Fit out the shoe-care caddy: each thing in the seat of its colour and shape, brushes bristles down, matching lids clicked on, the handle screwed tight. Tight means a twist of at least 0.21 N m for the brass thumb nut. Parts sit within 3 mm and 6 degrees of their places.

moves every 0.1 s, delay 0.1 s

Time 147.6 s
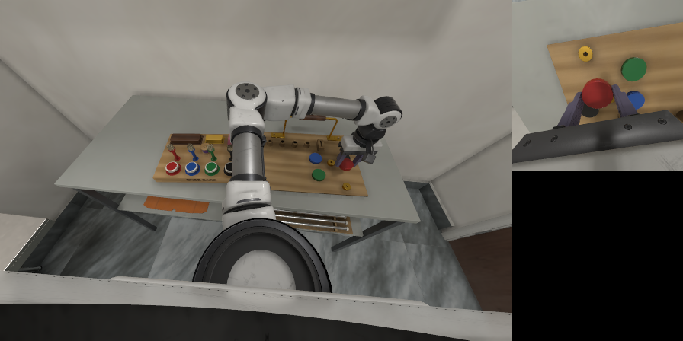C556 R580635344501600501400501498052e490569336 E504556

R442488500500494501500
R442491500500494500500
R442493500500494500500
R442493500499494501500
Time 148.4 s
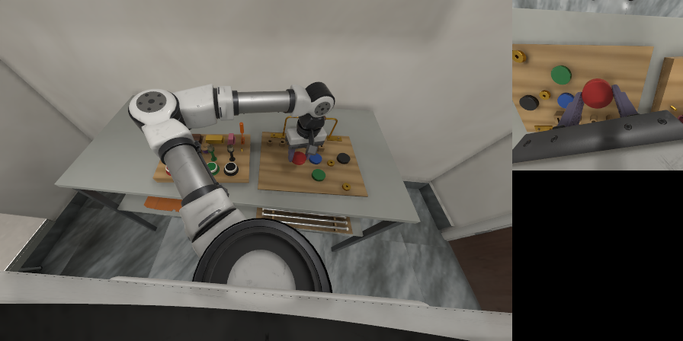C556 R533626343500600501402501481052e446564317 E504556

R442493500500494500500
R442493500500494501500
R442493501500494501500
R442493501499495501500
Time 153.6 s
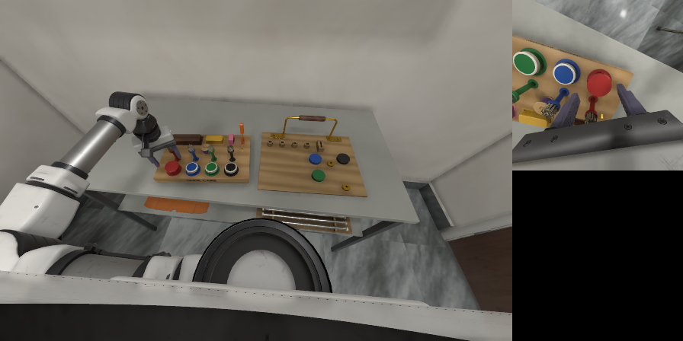C556 R417629343500600502414501450068e410575252 E504556

R539479505499501500500
R548490505499503500500
R554498506500504500500
R556501507500504500500
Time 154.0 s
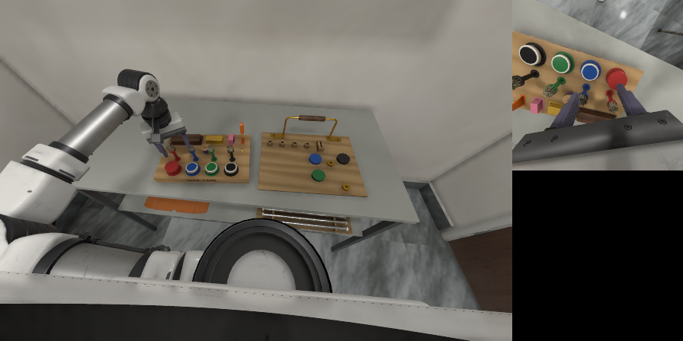C556 R432619345500600501413500451068e411569257 E504556

R557503507500503500500
R558503507500503500500
R558503507500504499500
R558502507500504499500
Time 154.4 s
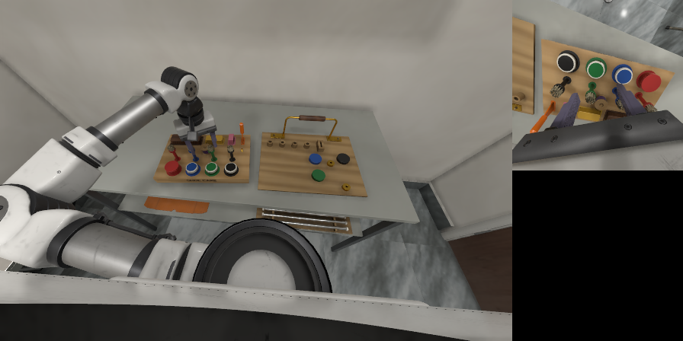C556 R455620348499600501410500456068e413567267 E504556

R557502507500504499500
R558502507500504500500
R557502507500504500500
R558502507500503500500
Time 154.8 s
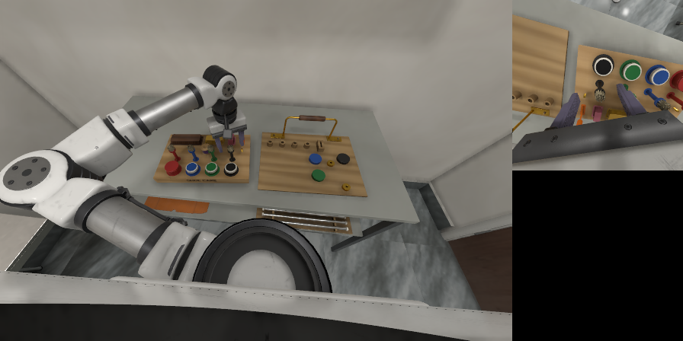C556 R478621351500600501408500461068e418566283 E504556

R557502507500503499500
R558502507500504499500
R557502507500504500500
R557503508500504500500
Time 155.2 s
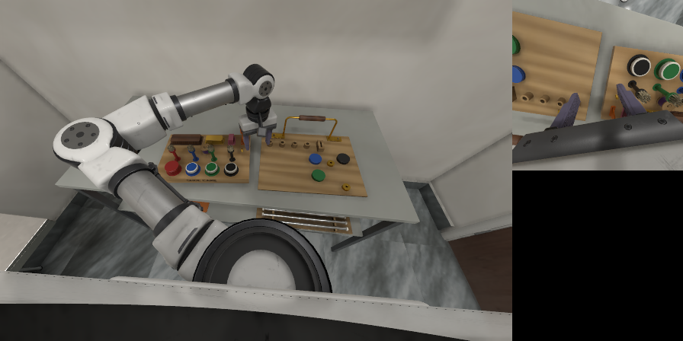C556 R502621354500600501406500465068e429565300 E504556

R557503508500504500500
R557502508500504499500
R558503507500503499500
R557506507500503500500
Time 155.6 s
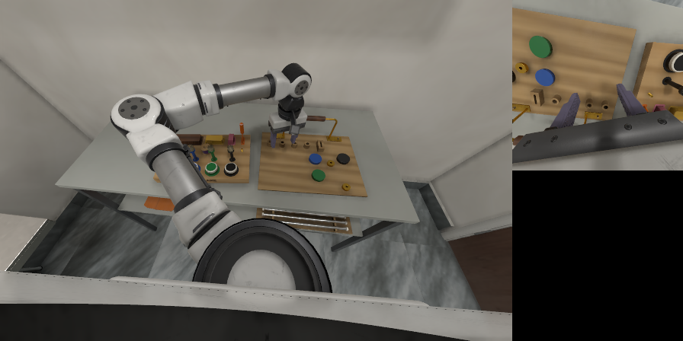C556 R526622358500600501404500471068e445564316 E504556

R556511507
R554515507
R547521506501501499500
R539525505
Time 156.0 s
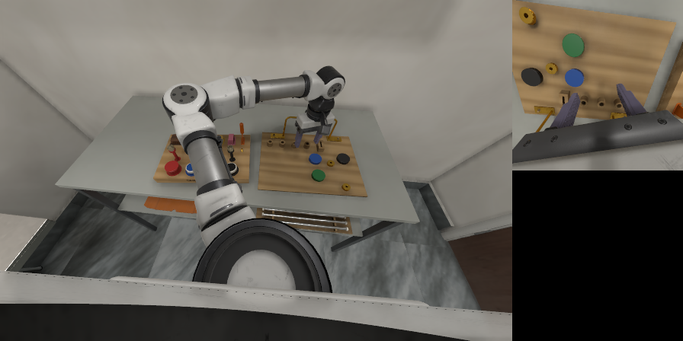C556 R549626361500600500404500473068e464566328 E504556

R528532504
R518534503
R509530501
R503521500
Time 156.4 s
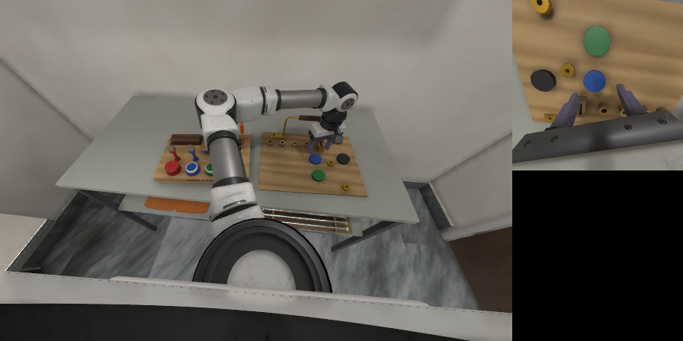C556 R561638362500600501403500474068e475572333 E504556

R501512500
R500505500500500500500
hold
hold
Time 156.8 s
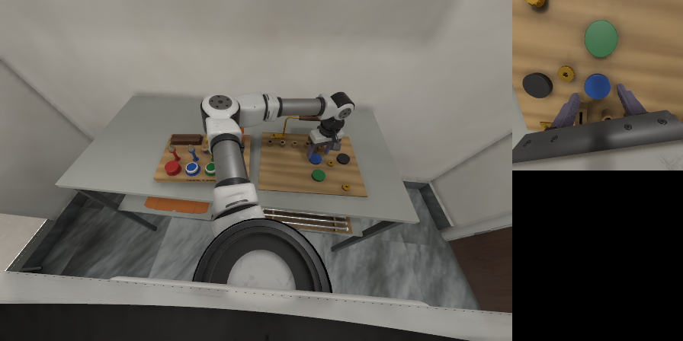C556 R562645362500600501403501474068e476575334 E504556

hold
R500509500
R500517500
R500520499
R500516500
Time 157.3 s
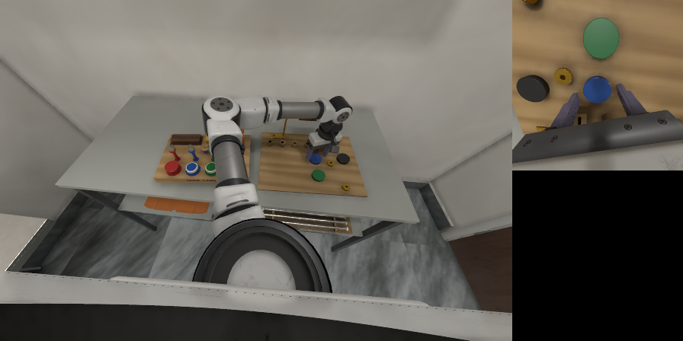C556 R562649362500600501403500474068e477577334 E504556

R501509500
hold
R500500500
hold
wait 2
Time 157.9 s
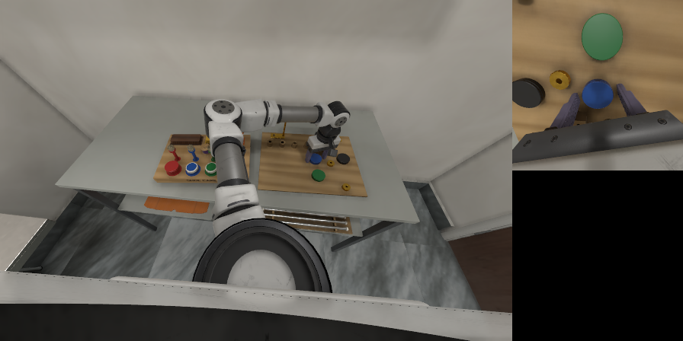C556 R562652362500600501403500474068e477579334 E504556

R500500500500500500474
hold
hold
hold
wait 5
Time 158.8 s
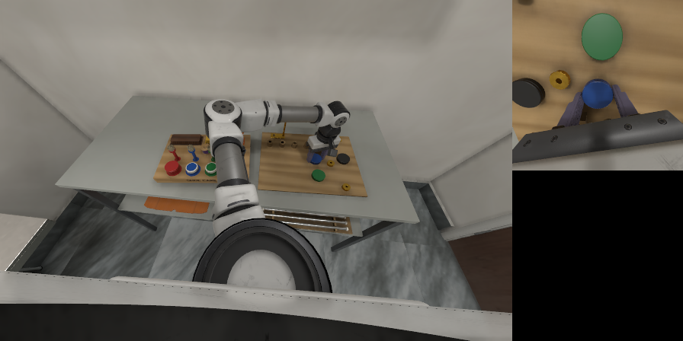C556 R562652362500600501403500474052e477579334 E504556

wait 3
R500490500
R499479500
R496465500
R492456499
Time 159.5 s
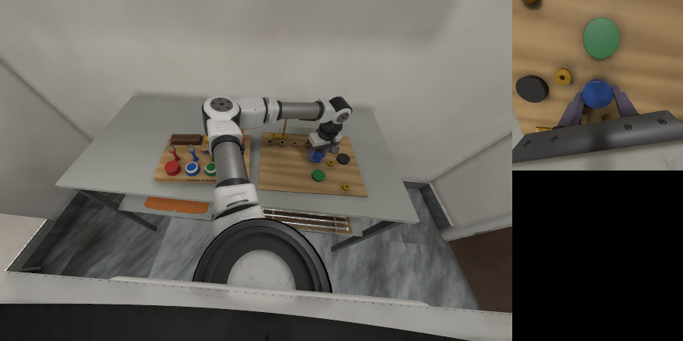C556 R562647362500600501403501474052e476577334 E504556

R486453498
R481456497
R474463496499499501500
R469469496499498501500
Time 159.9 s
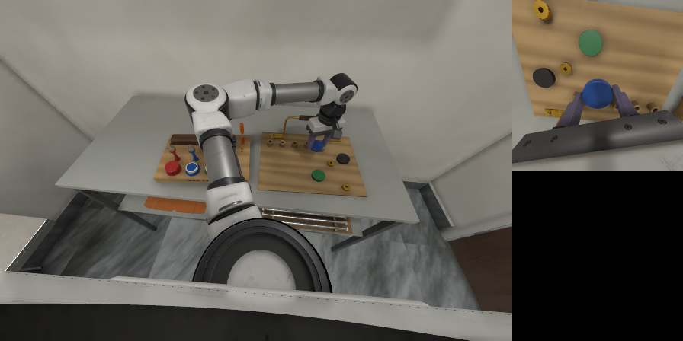C556 R556628361501600501403501474052e471568331 E504556

R461476495500497500500
R455480493500497500500e460495479
R448487492500496500500e456497474
R445492492499496500500
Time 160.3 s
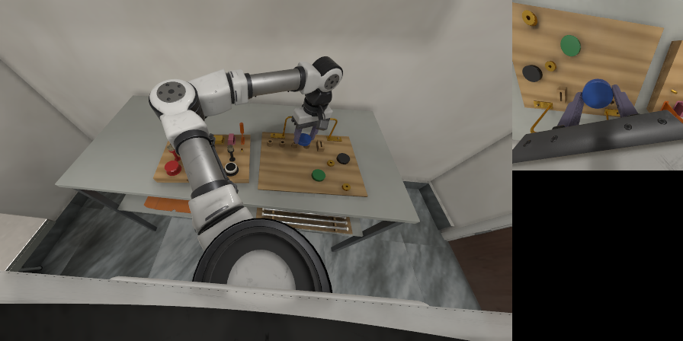C556 R539618359500600501405501470052e458562324 E504556

R443496492499496500500
R443499491499496501500
R444500491500495501500
R444500492500495500500
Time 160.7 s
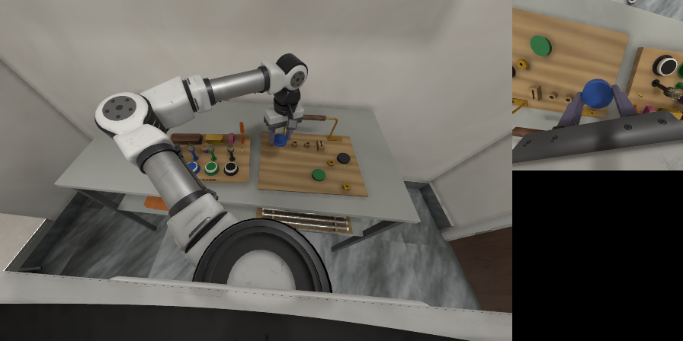C556 R516616355500600500406500465052e440561311 E504556

R443500492500496500500
R443500492500496500500
R443500492500496501500
R443500492500496501500
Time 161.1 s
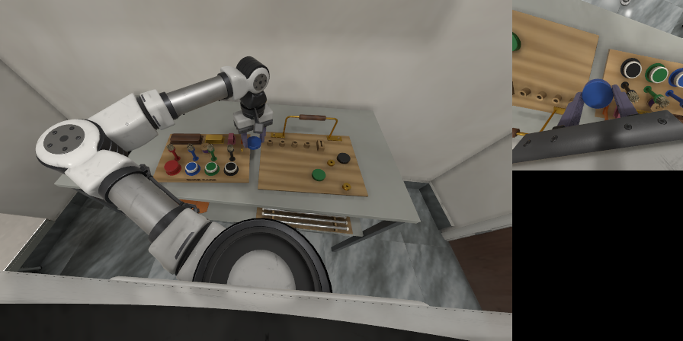C556 R493616352500600501409501459052e425563294 E504556

R443500492500496500500
R443500492500495500500
R443501492500495500500
R443503491500496501500
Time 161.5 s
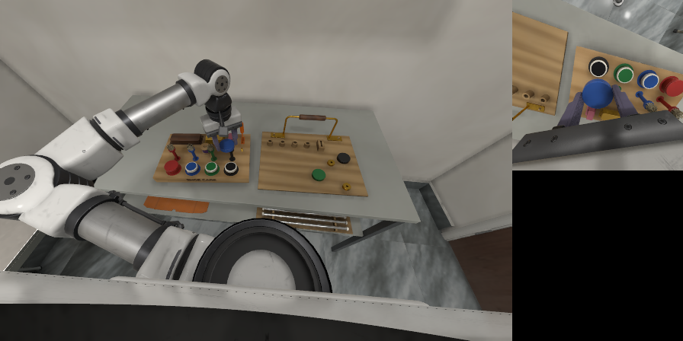C556 R469616348500600501412501453052e416565277 E504556

R444507492500497501500
R445511492
R451517493500499500500
R459522494
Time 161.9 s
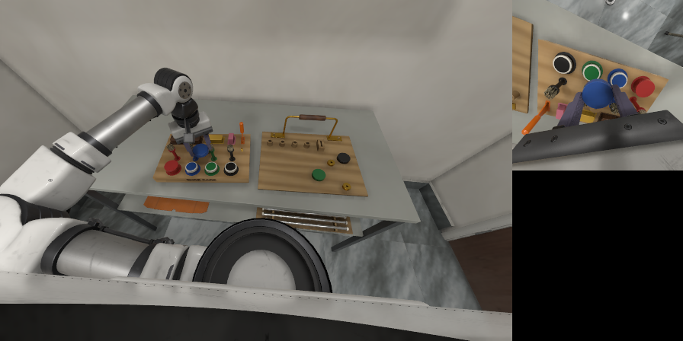C556 R447620344500600501413500450052e412568262 E504556

R470529496
R480532497
R490528499
R496521499
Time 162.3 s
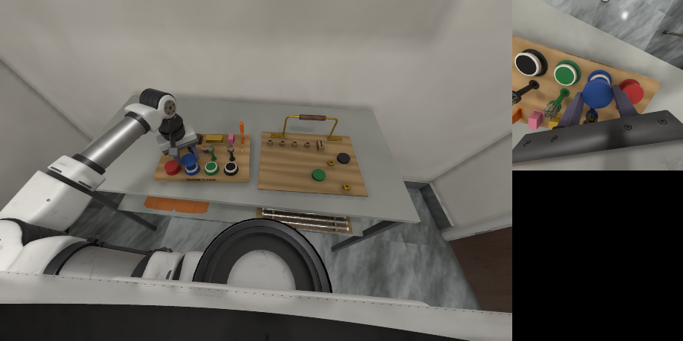C556 R435631343500600501414500450052e410575255 E504556

R499511500
R500505500
hold
hold
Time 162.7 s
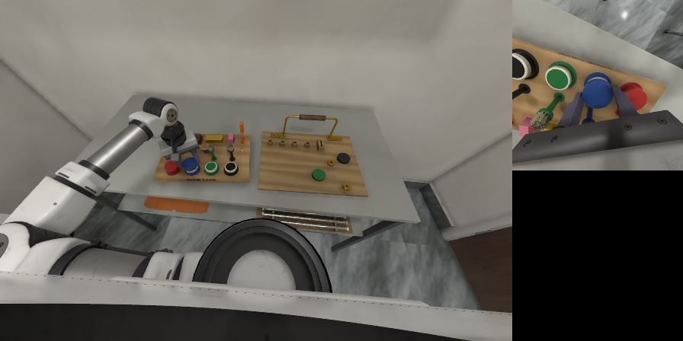C556 R435636343499600501414500450052e410577255 E504556

hold
R500503500
R500506500
R500508500
R501508500
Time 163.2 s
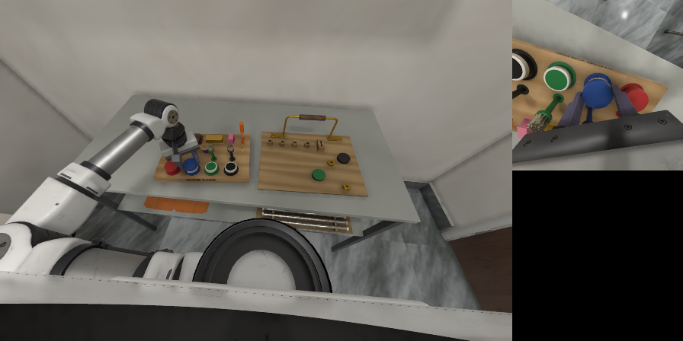C556 R435637343499600501414500450052e410578255 E504556

R501507500
R500507500
R500511500
R500514500
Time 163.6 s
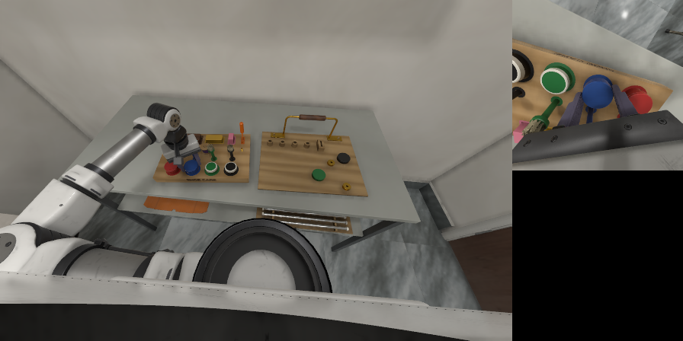C556 R435640343499600501414500450052e410579255 E504556

R500513500499500500500
hold
hold
R500506500
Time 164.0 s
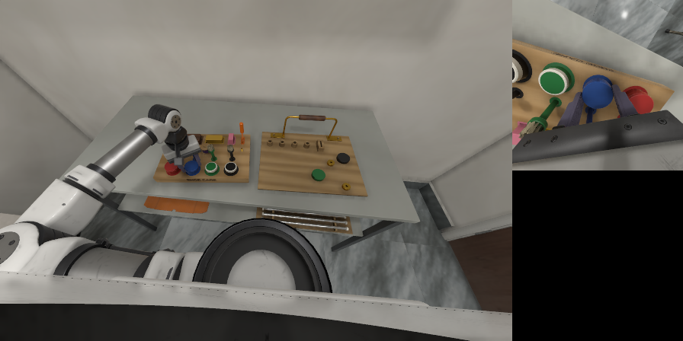C556 R434641343499600501414500450052e410580256 E504556

R500501500499500500511
R500500500
hold
hold
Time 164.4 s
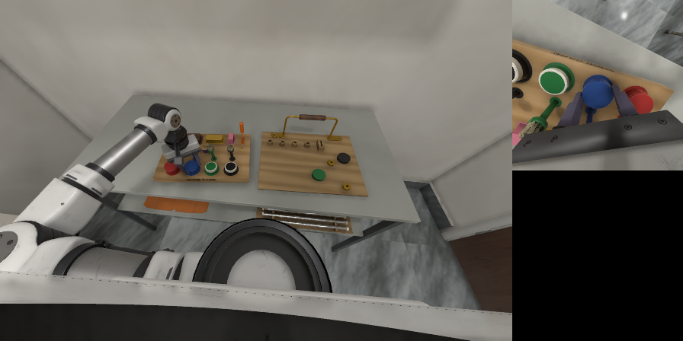C556 R435640343499600500414499450052e410579256 E504556

hold
hold
hold
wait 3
R500490500
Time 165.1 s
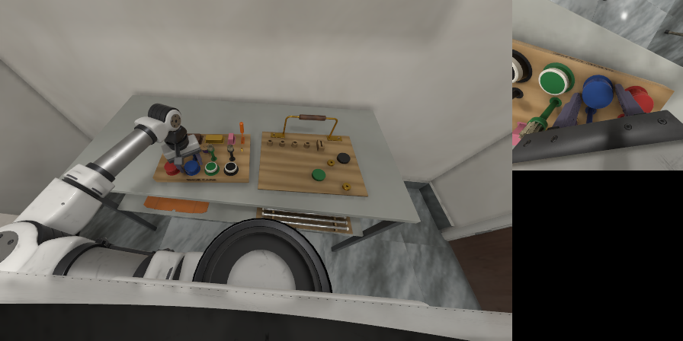C556 R435641343499600500414499450063e410579256 E504556

R501479500500500500505
R504468500
R508463500
R515462500
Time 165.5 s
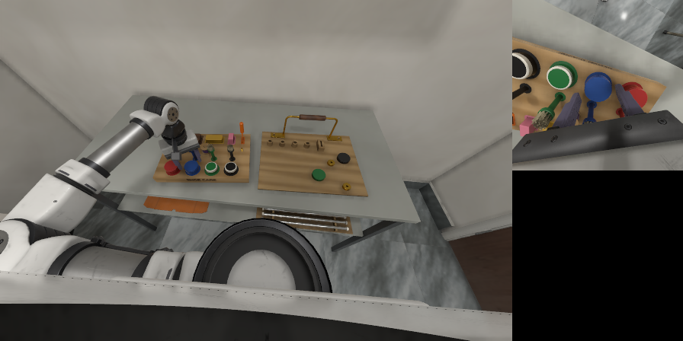C556 R435633343499600500414499450068e410575256 E504556

R523467499e502487507
R533475499500502500500
R541483499500505500500
R549490499500507499500
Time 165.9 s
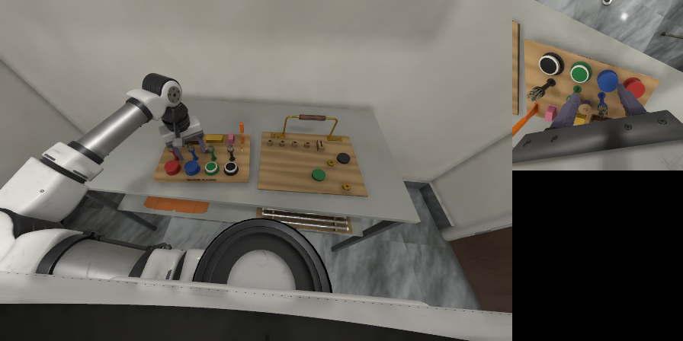C556 R444620343499600501413499451068e411569259 E504556

R554497499500508499500
R556503499500509500500
R556507499500509500500
R556509499500509499500
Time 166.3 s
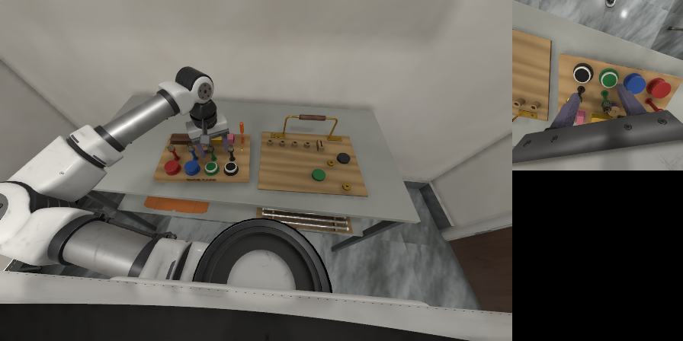C556 R465618343499600501408500460068e413567269 E504556

R556510498500508499500
R556510498500508500500
R555509499500508500500
R555509499500509500500
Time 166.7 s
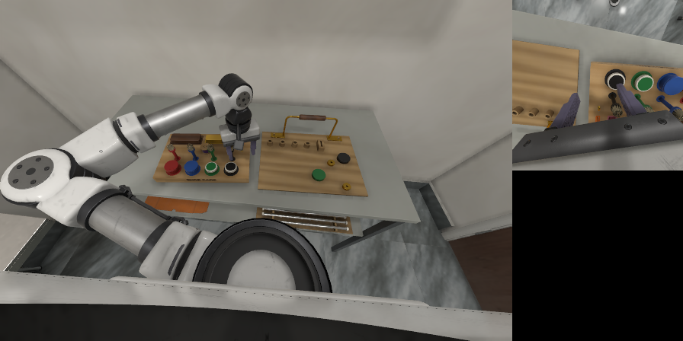C556 R488622342499600501404500471068e419567284 E504556

R556510499500509499500
R556510499500509499500
R556510499500508499500
R555510499500508500500
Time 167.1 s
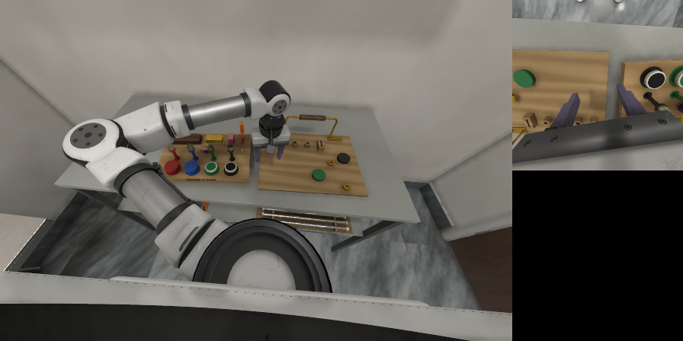C556 R511625342500600501401500484068e430567302 E504556

R556510499500508500500
R555510499500509500500
R555511499500508499500
R555514499500505499500
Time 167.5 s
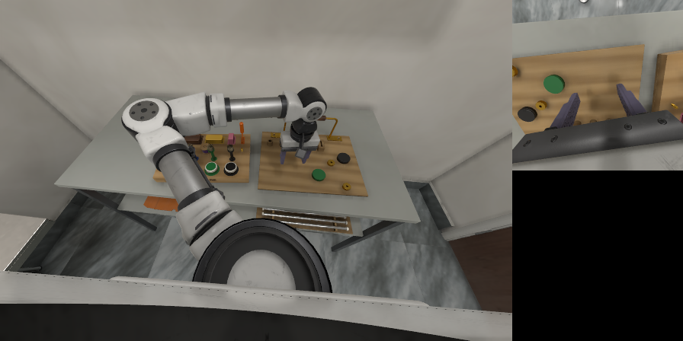C556 R534630342500600501400500495068e447568319 E504556

R553517499
R546520499
R537522500
R523521500
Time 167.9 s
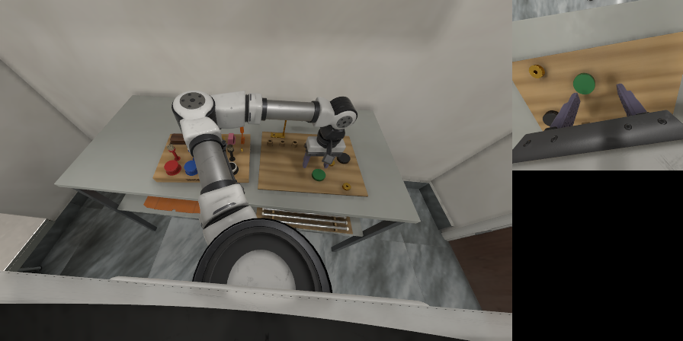C556 R555636341500600500400500500068e466571330 E504556

R510517500
R501510500
R500504500
hold
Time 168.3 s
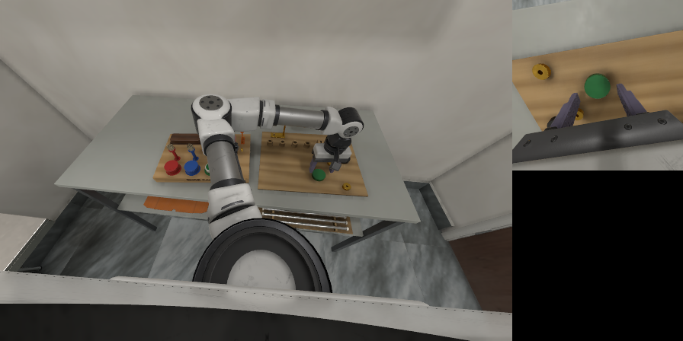C556 R561643341500600500400500500068e472575332 E504556

hold
hold
R500509500
R500518500
R500521499
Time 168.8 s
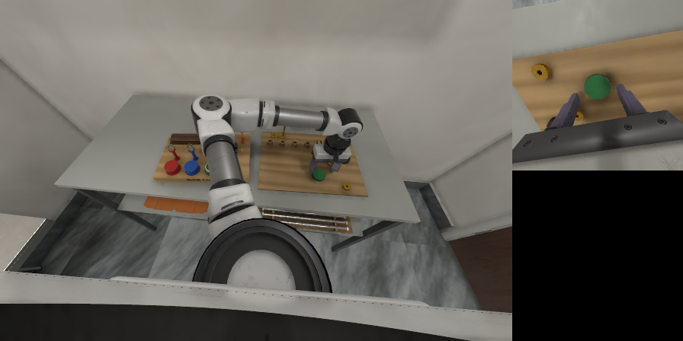C556 R561645341501600501400501500068e472575332 E504556

R500516500501500500500
R500509500
hold
hold
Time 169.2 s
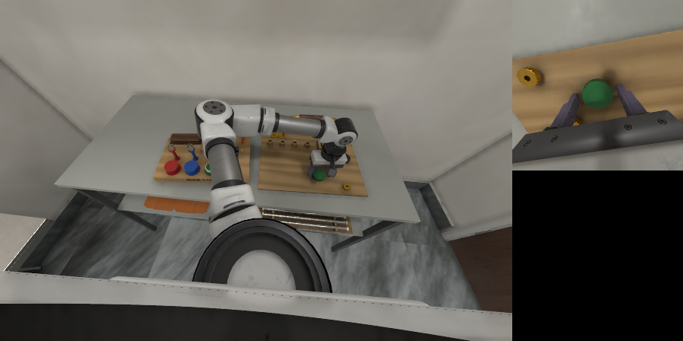C556 R562651341500600501400500500068e472579333 E504556

hold
R500500500500500500474
hold
hold
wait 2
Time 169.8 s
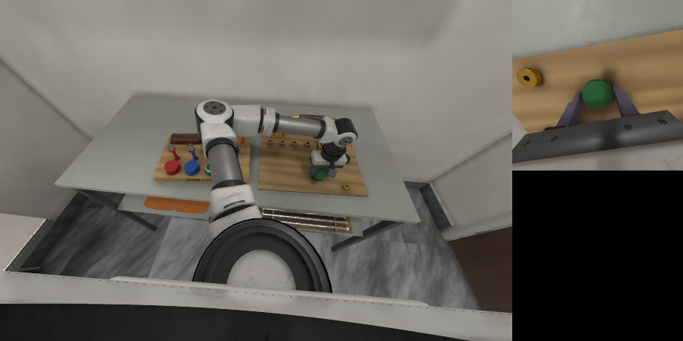C556 R562651341500600501400500500052e472579333 E504556

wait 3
R498490500
R494480500
R483472500
R470471500
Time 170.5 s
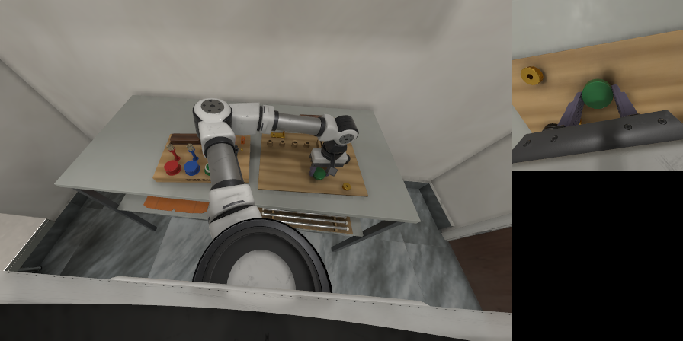C556 R560648341500600501400500500051e471577332 E504556

R457472501e459487481
R450475501e455489476
R446479501e452491471
R445482502
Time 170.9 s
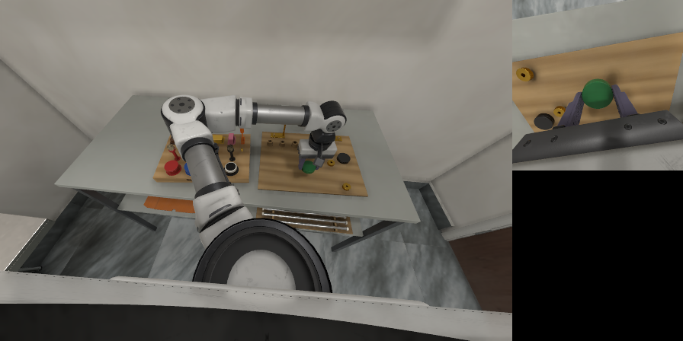C556 R545637341501600502400501500051e456571325 E504556

R445484502
R444485501
R444485501
R444485501
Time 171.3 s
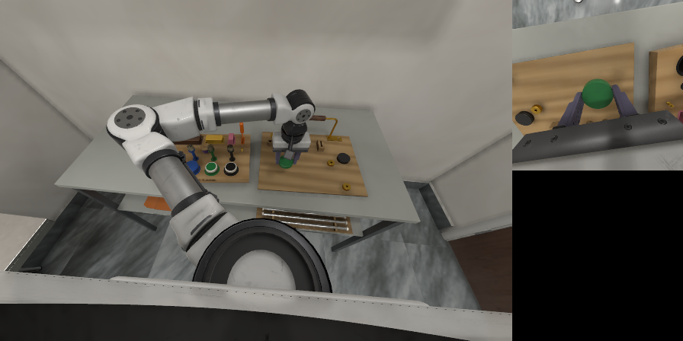C556 R522630342501600502400501500051e437568310 E504556

R444486502
R444486502
R444486502
R444486502
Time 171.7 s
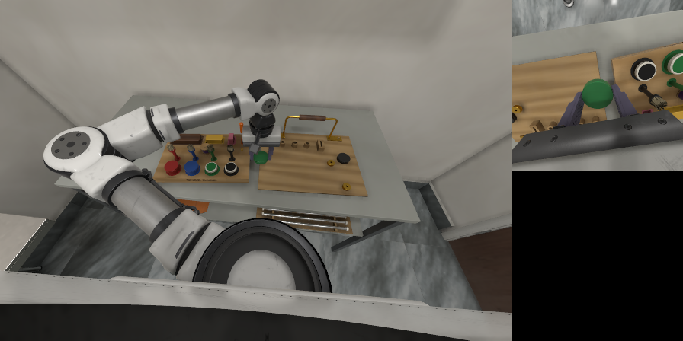C556 R499624342500600501400500500051e423567292 E504556

R443488502
R444491502
R446497502
R450504502
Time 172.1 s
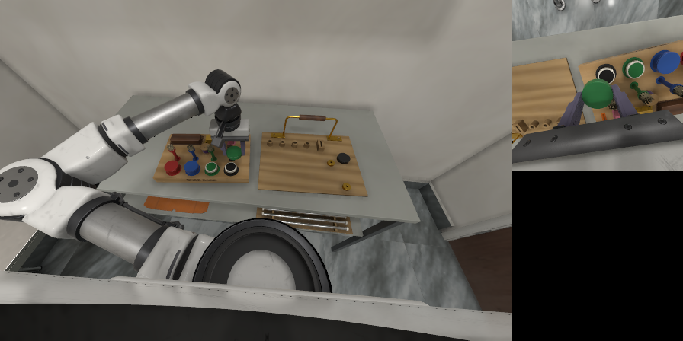C556 R476619343500600501400500500051e415567275 E504556

R457513501
R466521501
R477529501
R485534501
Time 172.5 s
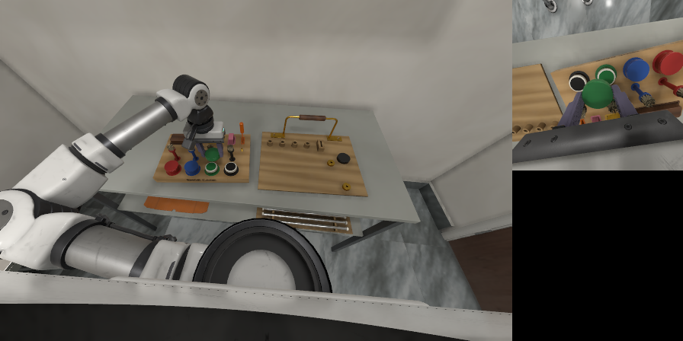C556 R458623343500600501400500500051e412571265 E504556

R492530500
R497522500
R500512500
hold
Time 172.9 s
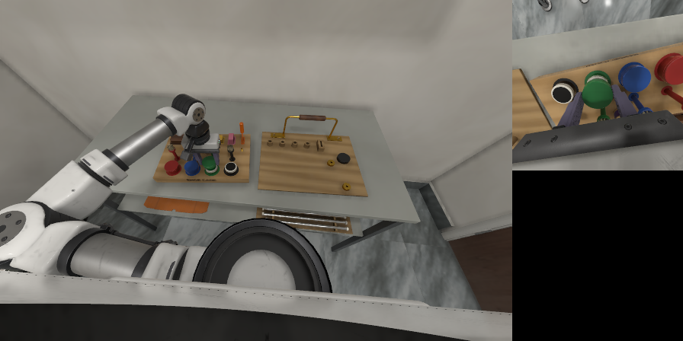C556 R454635343500600501400500500051e411577263 E504556

hold
hold
hold
R501503500
R501506500
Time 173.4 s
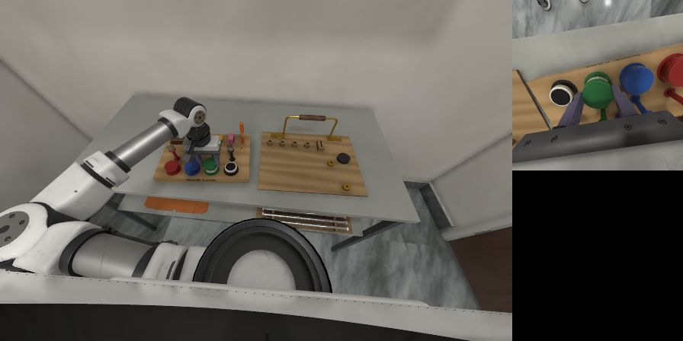C556 R454636343500600501400500500051e411577263 E504556

R501508500
R500509500
R500508500
R500507500
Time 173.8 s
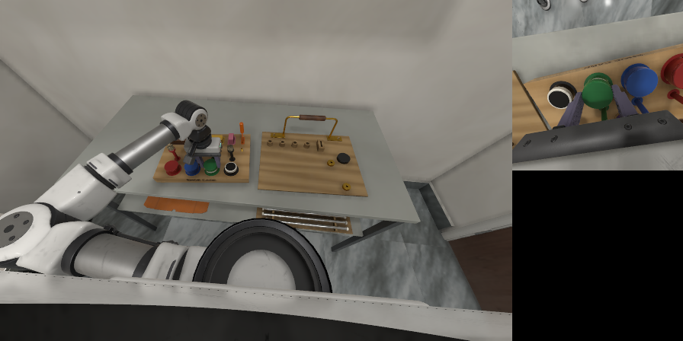C556 R454639343500600501400500500051e411579263 E504556

R500511500
R500514500
R500513500
R500513500500500500500
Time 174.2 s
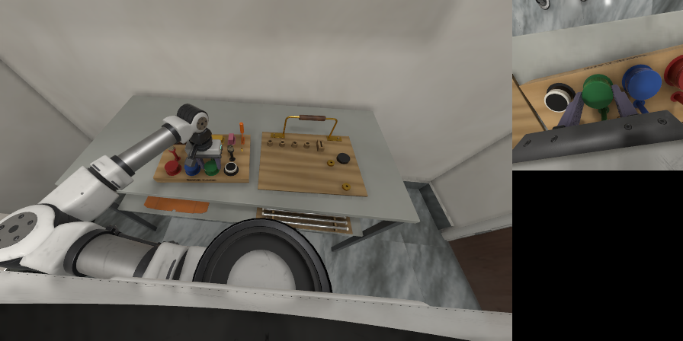C556 R454641343499600502400499500052e411580263 E504556

R501512500
Re500508500
hold
hold
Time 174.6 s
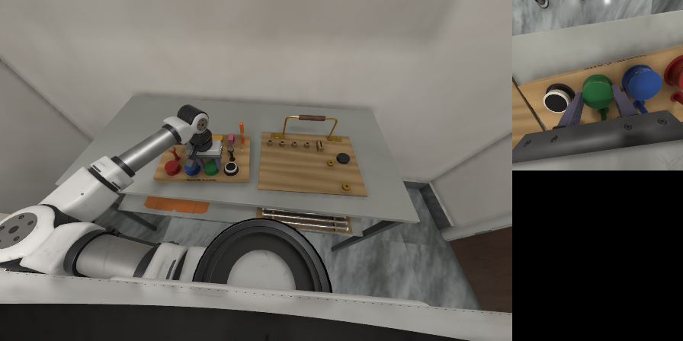C556 R454642344499600502400499500052e411580263 E504556

R501506500
R501501500499500499512
R501500500
hold
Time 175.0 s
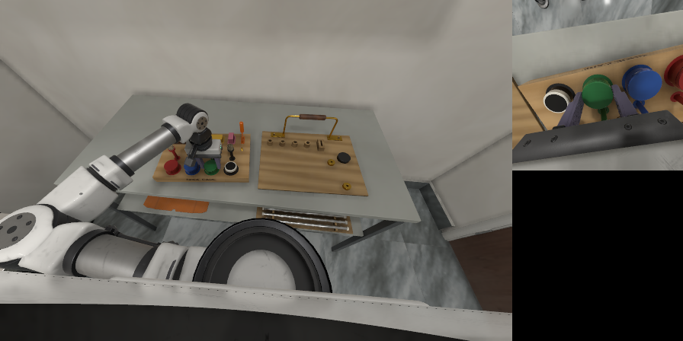C556 R454633349499600502400499500051e411572268 E504556

hold
hold
hold
hold
hold
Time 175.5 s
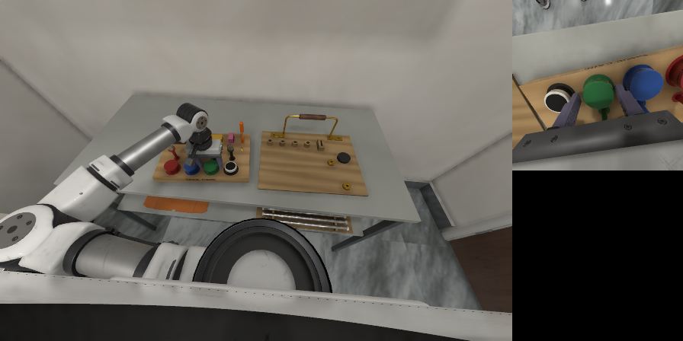C556 R455633348500600501400500500064e411572268 E504556

R499490500
R500480500500500501504
R502468501
R507462501
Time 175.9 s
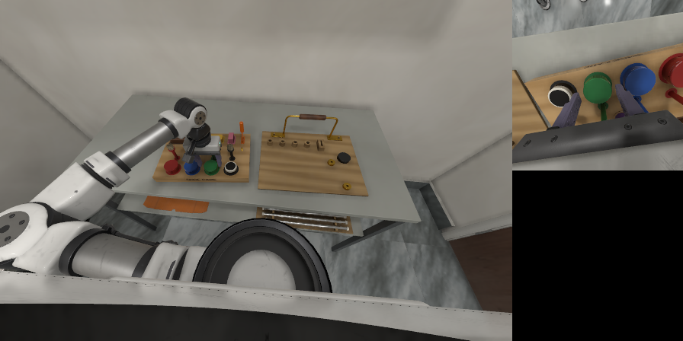C556 R455628348499600501400499500064e411570268 E504556

R515461502
R524466503
R533475504
R540483505
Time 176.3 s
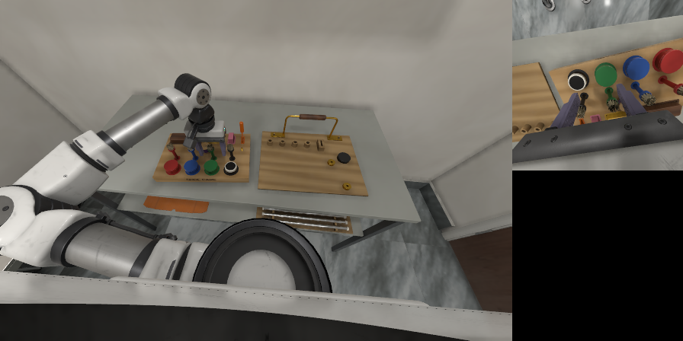C556 R462613349499600502400499500068e412562272 E504556

R548491506
R553497507
R555503508
R556508508
